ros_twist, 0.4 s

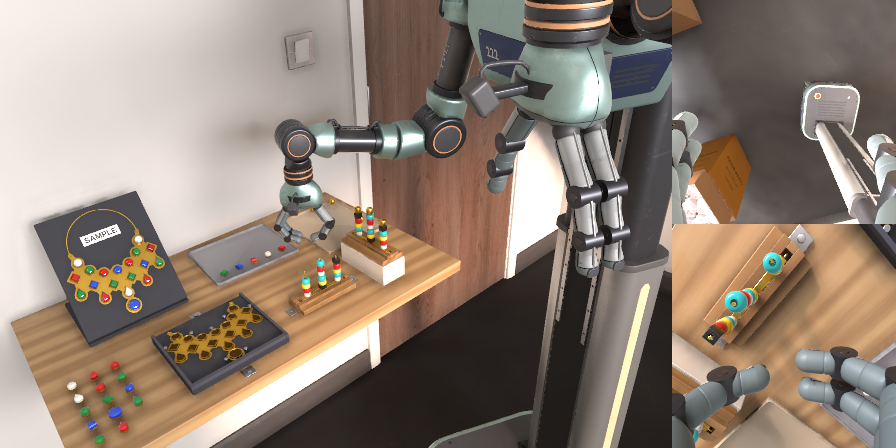R 433 -281 113, 0 0 -100, 92 -40 0, 18, tips 0 -19 130, 12 16 130, -12 17 131. L 349 384 495, 0 0 -100, 0 -100 0, 126, tips 0 75 145, 12 -74 147, -12 -74 147. Base. Camera 630 745 739, -22 -84 -49, -95 29 -8

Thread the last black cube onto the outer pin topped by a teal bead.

right_twist: {linear: {x: -0.083, y: -0.229, z: -0.015}, angular: {x: -0.01, y: -0.01, z: 0.70}}
right_gripper: {position: 0.018}
right_thumb: {thumb_x: 0.000, thumb_y: 0.000, thumb_z: 0.000}
right_index: {index_x: 0.000, index_y: 0.000, index_z: 0.000}
right_middle: {middle_x: 0.000, middle_y: 0.000, middle_z: 0.000}
left_twist: {linear: {x: 0.000, y: -0.002, z: 0.000}, angular: {x: 0.00, y: 0.00, z: 0.00}}
left_gripper: {position: 0.126}
left_thumb: {thumb_x: 0.000, thumb_y: 0.000, thumb_z: 0.000}
left_index: {index_x: 0.000, index_y: 0.000, index_z: 0.000}
left_middle: {middle_x: 0.000, middle_y: 0.000, middle_z: 0.000}
cmd_vel: {linear: {x: 0.000, y: 0.000}, angular: {z: 0.000}}
